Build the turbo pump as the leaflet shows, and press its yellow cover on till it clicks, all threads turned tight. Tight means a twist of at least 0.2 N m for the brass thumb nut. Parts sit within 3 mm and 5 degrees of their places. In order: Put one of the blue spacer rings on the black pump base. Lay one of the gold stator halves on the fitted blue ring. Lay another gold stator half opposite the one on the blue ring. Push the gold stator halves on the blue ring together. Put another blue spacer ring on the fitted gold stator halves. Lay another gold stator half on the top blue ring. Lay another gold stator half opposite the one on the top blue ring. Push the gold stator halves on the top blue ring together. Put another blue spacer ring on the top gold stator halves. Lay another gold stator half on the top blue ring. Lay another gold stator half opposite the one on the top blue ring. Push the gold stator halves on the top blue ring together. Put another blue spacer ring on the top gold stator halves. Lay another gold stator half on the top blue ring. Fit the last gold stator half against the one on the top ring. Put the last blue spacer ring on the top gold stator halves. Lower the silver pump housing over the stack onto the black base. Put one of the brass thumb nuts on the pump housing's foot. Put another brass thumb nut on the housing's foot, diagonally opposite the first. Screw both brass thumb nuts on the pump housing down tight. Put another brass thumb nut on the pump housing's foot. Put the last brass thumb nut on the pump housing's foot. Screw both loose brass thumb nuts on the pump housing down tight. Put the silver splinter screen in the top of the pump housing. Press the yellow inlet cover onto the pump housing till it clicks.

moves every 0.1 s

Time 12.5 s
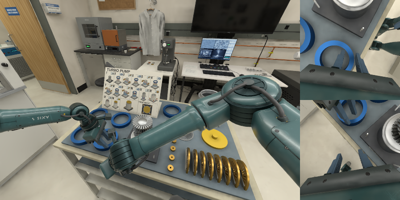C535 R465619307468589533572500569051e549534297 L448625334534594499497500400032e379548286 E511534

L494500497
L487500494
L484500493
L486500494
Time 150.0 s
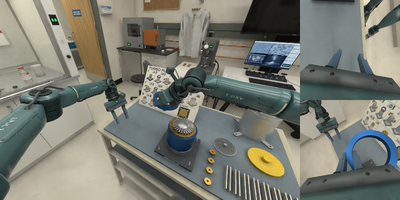C535 R505581353454576546576507565018e594541288 L461619367532588466427500431050e420552316 E511534

R458518471495500496500
R459519470495500494500
R460521471495501494500
R463523474496500495500
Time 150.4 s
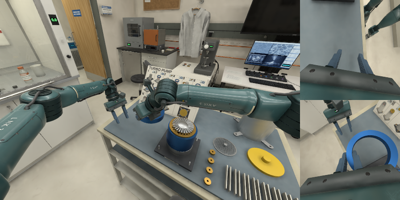C535 R487590341460582540577506563018e579541294 L461619367532588466427500431050e420552316 E511534

R467526479497499496500
R473531485499499497500
R478536491500499498500
R484541498502498499500
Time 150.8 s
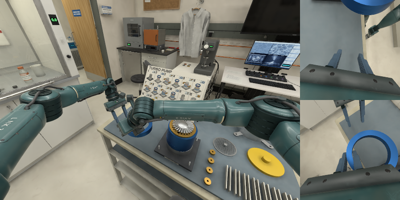C535 R474604334463585537576505564018e567547297 L461619367532588466427500431050e420552316 E511534

R490545504504497500500
R496546508505497501500
R499546509506497501500e494525496
R500536507
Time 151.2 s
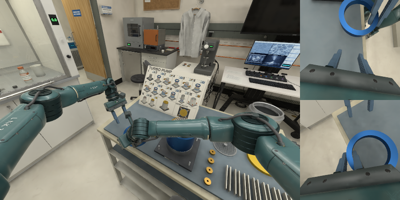C535 R471625336461582541573501568018e562559296 L461619367532588466427500431050e420552316 E511534

R500525503
R501518501
R501512501
R501506500
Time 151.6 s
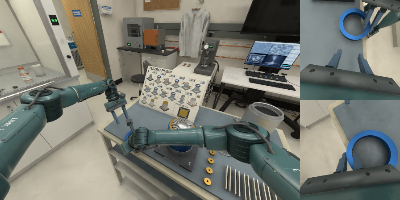C535 R471634337461582541573501568018e561565294 L461619367532588466427500431050e420552316 E511534

hold
hold
R500500500500500500512
hold
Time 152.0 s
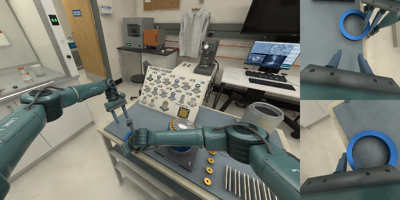C535 R471635337460582542573500568024e561565294 L461619367532588466427500431050e420552316 E511534

hold
hold
R500499500
R500491500
R502482499500500499520 L501501499
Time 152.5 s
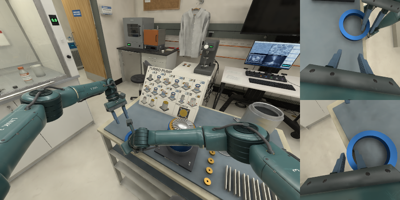C535 R471633337461582542573500568030e561565295 L461619367532588466427500431050e420552316 E511534

R514474497499500498500 L503503496
R527471494497500497500 L507507492
R540483491496500496500e534478499 L513513487
R546498490495500496500 L516517483
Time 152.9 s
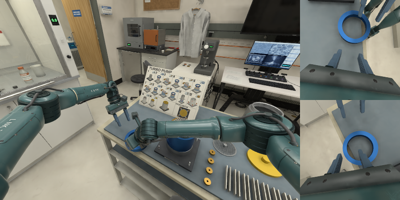C535 R482623334464585539573499568050e572556295 L465622363532588466427500431050e418553316 E511534

R540511491495500497500 L514514486
R530518493496500497500 L509510491
R515514497 L504505495
hold
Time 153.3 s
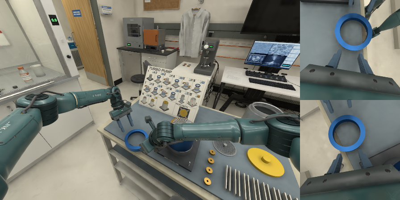C535 R495628331467588534573500568050e581556292 L469627358532588466427500431050e416555315 E511534

R500501500
hold
hold
hold
R500503500 L501506500
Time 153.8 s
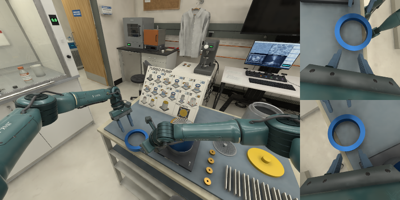C535 R495628331468588534573500568050e581556292 L469627358532588466427500431050e416555315 E511534

R500507500 L502512499
R499511501 L503515498e505503501
R499513501 L502514498e505503502
R498511501 L502508499e503504501
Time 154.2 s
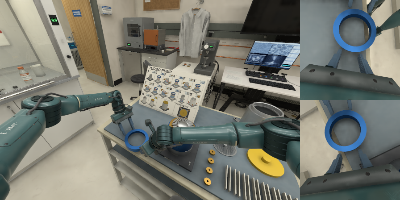C535 R495633332468588534573500568050e580559292 L470633357532588466427500431050e418557315 E511534

R498508502
R497504504 L503500498
R495501505 L504500495
R494500506 L505500494
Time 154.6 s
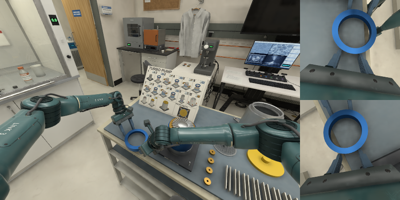C535 R493635333468588534573500568051e578560293 L471633357532589467428500431051e418557315 E511534

R494500506 L507499494
R494499506 L508500493
hold
R494497506 L509498493
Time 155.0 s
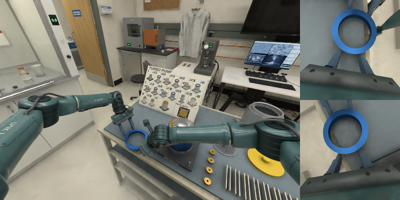C535 R493635333469589533573500568052e577560293 L471633357531589468428500431052e417556315 E511534

R494493506 L509494493
R494486506 L508488493
R494478506e501487502 L508483493
R495471506 L509477493
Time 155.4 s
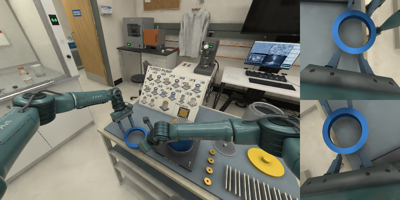C535 R494630333470590533573500568052e578557293 L471627357531590468428500431052e415554314 E511534

R495467505 L510471493
R496462505 L510466493
R497457505 L511461493
R500455504 L514459492
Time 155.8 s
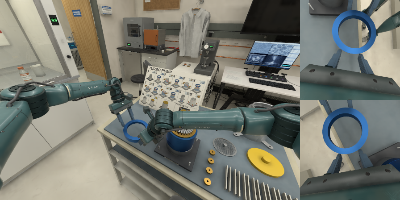C535 R495614333470590533573500568052e581549293 L472612356531590468428500431052e413547314 E511534

R503453503 L518458492
R508455502e514474495 L523460491e501493501
R514459502 L528463490
R520465501 L535469489e516481506
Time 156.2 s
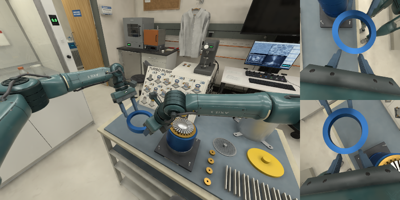C535 R502598332470590533574500568052e588539291 L479595355531590468428500431052e414542314 E511534

R527471499 L541474488e521479507
R531478499 L546481487e524488507
R534484498 L549488487
R535489499503499502500 L550492487
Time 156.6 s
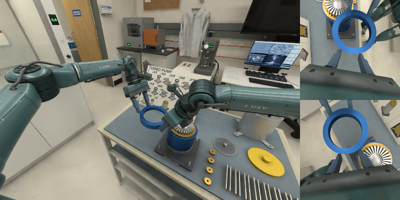C535 R518589329470589533574500568052e601534282 L495587353530590468428500431052e423535317 E511534

R536493498 L551496486
R536496498e528501474 L551500486
R534499498 L549502486
R529501499 L544503487
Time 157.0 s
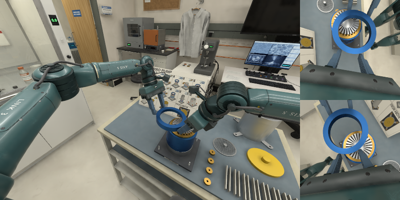C535 R536590326470589533574500568052e615536270 L513588350530590468428500431052e436535320 E511534

R525502499 L540504487
R519501500 L534504489
R513500501 L529503489
R507499502 L522502490
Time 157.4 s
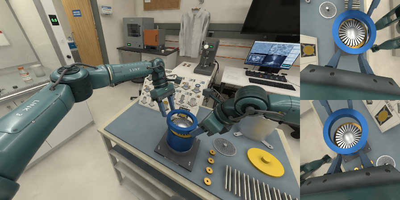C535 R546592325470590533574500568052e621538261 L523590348530590468427499431052e446536320 E511534

R502498503 L517501491
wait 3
R494497504
hold
hold
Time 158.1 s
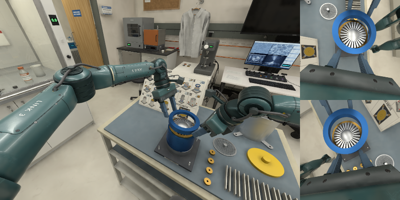C535 R547592324470590533574500568052e623538260 L524590348530590467427500431052e448537320 E511534

R494501504 L509503491
R494505503 L509508491
R494509503 L509512491
R494511504 L509514492
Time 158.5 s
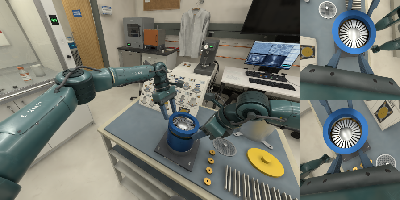C535 R548596324470590533574500568052e623540260 L525594348530590467427500431052e448538320 E511534

R493508505 L508512492
R493505505 L508508492
R493503504 L508505492
R494502504 L509505492
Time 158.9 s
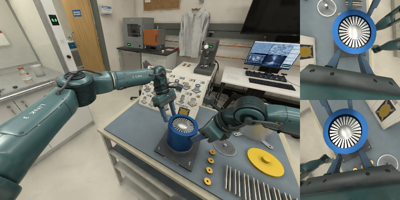C535 R548599324470589533574500568052e623541260 L525597348531590468428500431052e448541321 E511534

hold
hold
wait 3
R497498502 L506500495
R501497498502499502521e502497495 L502499498
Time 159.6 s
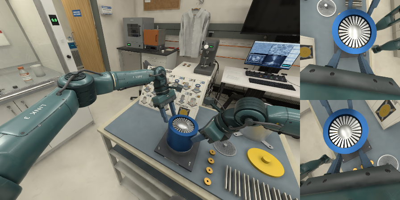C535 R548599324469589534574500568052e623542259 L525597348531589467427500431051e448541320 E511534

R507494493 L495496505
R516492491500501501500 L483494513e493496500
R530488501498508500500 L468495517
R542486513496515499500 L457498519
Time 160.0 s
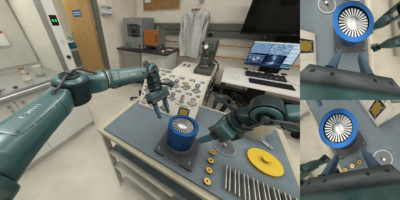C535 R558595323471589535579501562073e626540253 L515596353532588466427500431050e444540321 E511534

R548485519495518499500 L451500520
R548484520495519499500 L452500519
R548484520496519498500 L457500517
R547485519497519498500 L465500514
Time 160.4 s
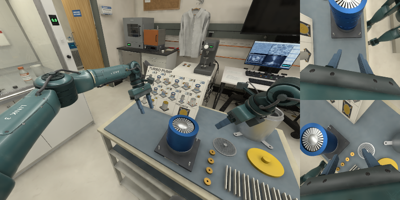C535 R579588332483592535593503537073e628538249 L495596361532588466427500431050e434541320 E511534

R548486520497519499500 L475501510
R548489520498519499500 L486500505
R549492520499519498500e498493503 L494500502
R549494520500519498500 L498500501
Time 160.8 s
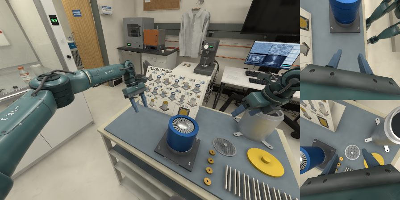C535 R601584341496593536600502508073e627535250 L489596364532588466427500431050e431541320 E511534

R548497520500519499500
R549501520500519499500
R549504520501519498500
R550506521502519498500
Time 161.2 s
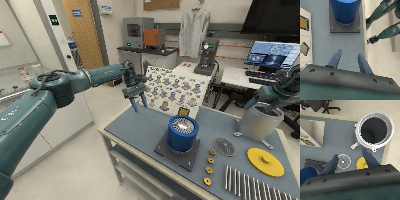C535 R623585349508593536598500478073e625535254 L489596364532588466427500431050e431541320 E511534

R549506521503518499500
R548506520503518499500
R543506518503517498500
R536504515503514498500
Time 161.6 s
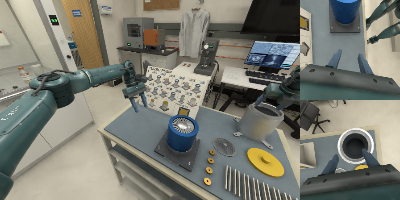C535 R643587357519592536589500454073e621537262 L490596364532588466427500431050e431541319 E511534

R525503511503509499500
R514502507502505499500
R507501503501503499500
hold
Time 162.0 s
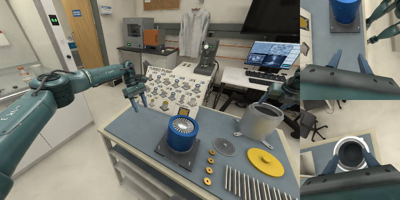C535 R649588359522591536585500447073e618538267 L490596364532588466427500431050e431541320 E511534

R500500500500500500500
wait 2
R499504501
R499508501
R500513501
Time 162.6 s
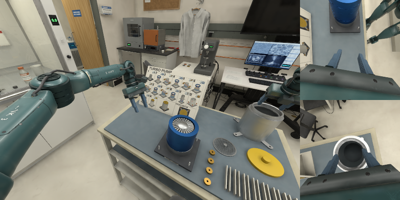C535 R648590360522591536585500447073e618539267 L490596364532588466427500431050e431541320 E511534

R500515501
R500513501
R500510501500500500531
R500506500
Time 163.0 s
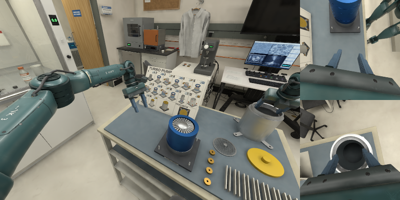C535 R648595360522591536585500447078e617541268 L490596364532588466427500431050e431541320 E511534

R500503500
hold
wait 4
R500501500
R500496500
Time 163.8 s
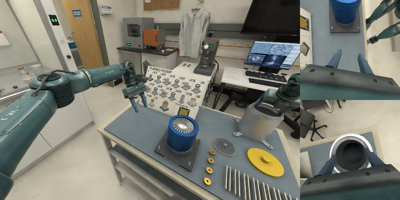C535 R649596360522591536585500447087e617542268 L490596364532588466427500431050e431541320 E511534

R499489500
R497478498
R492468496
R482466491e508480488
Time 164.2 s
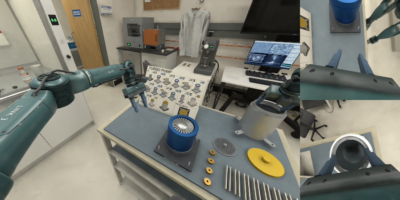C535 R647589359522591535585500447087e618538266 L489596364532588466427500431050e431541319 E511534

R473468487e511482481
R470468484e511486479
R468467483e509486481
R467468483e506486485
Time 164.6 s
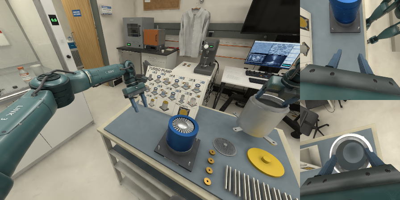C535 R635577353522591535585500447087e622531258 L489596364532588466427500431050e431541319 E511534

R467468484
R467468483
R467468483
R468468483
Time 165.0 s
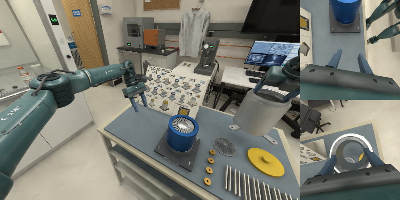C535 R621564346522591535585500447087e623526254 L489596364532588466427500431050e431541319 E511534

R467468483
R467468483
R466469484
R465473486
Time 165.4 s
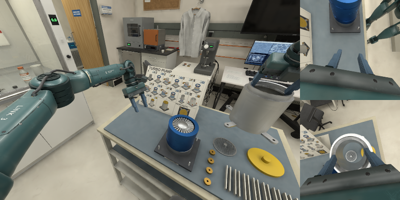C535 R606552339522591535585500447087e623521253 L489596364532588466427500431050e431541319 E511534

R464477488
R463482491
R461486493500499500500e489485509
R458490494
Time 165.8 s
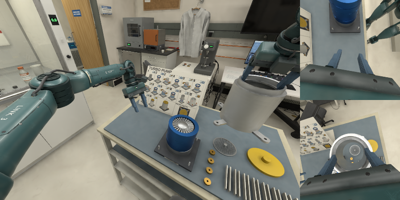C535 R590545335522591536585500447087e619516256 L489596364532588466427500431050e431541319 E511534

R457494496
R456498499
R456501500
R456502501
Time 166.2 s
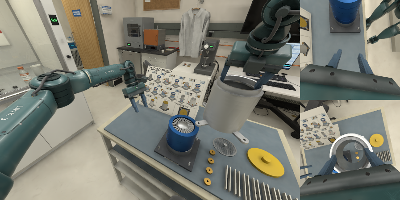C535 R571545335522591536585500447087e611512264 L489596364532588466427500431050e431541319 E511534

R455503501
R455503501
R455502500e471489519
R455502500
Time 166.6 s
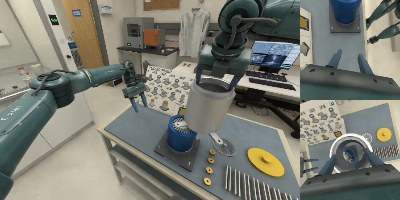C535 R551548336522591536585500447087e600508273 L489596364532588466427500431050e431541319 E511534

R458502501
R468503501
R480503500
R493500499
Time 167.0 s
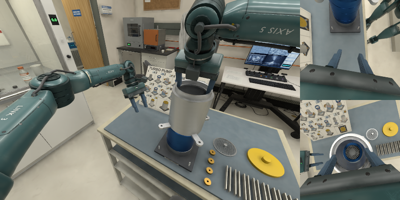C535 R537550336522591536585500447087e590507279 L490596364532588466427500431050e431541319 E511534

R498498499
hold
R500497499
hold
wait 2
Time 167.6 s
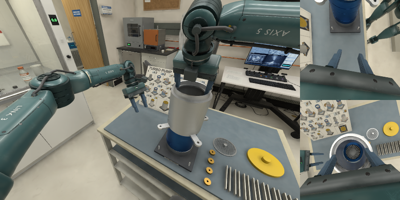C535 R537551336522591536585500448087e590507280 L489596364532588466427500431050e431541319 E511534

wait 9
R500499501500501500500
R500502502
R499506502
R499508500
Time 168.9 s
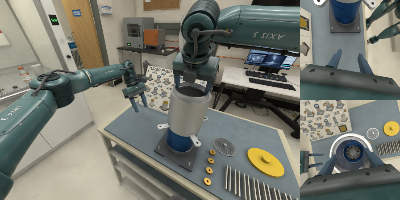C535 R537553337522591536585500447087e589508281 L489596364532588466427500431050e431541319 E511534

R500511499
R500515499
R500522499
R500526499
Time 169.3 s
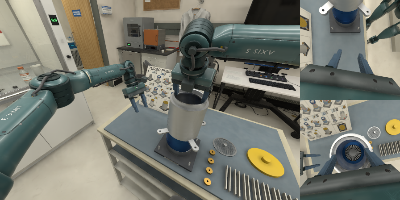C535 R537561337522591536585500447087e591512282 L490596364532588466427500431050e431541319 E511534

R499528499
R499528499
R499528499
R500526499
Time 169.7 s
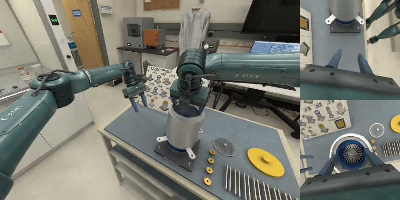C535 R537576337522591536585500447087e591519284 L490596364532588466427500431050e431541319 E511534

R500519499
R499511499
R499503499
Re498495499
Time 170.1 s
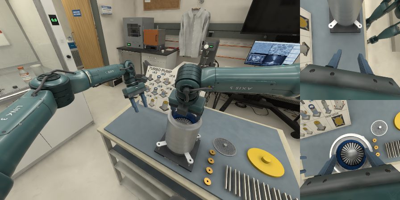C535 R537583337522591536585500447087e591522285 L489596364532588466427500431050e431541319 E511534

hold
hold
hold
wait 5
R500498498
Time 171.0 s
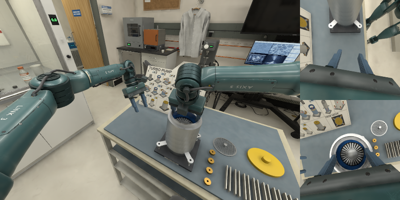C535 R537582337522591536585500447087e591521285 L490596364532588466427500431050e431541319 E511534

R499500498
R499502498
R499504499
R500506499
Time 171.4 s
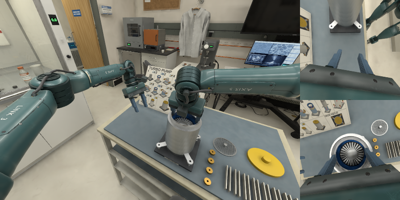C535 R537585337522591536585500447087e591522285 L490596364532588466427500431050e431541319 E511534

R500506499
R500507499
R500509499
R499509499
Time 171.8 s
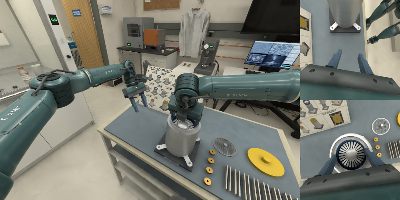C535 R537590337522591536585500447087e591524286 L490596364532588466427500431050e431541319 E511534

R499505499
R499501499
hold
R500501499
hold
hold
hold
hold
hold
hold
hold
hold
R500501499500500500500
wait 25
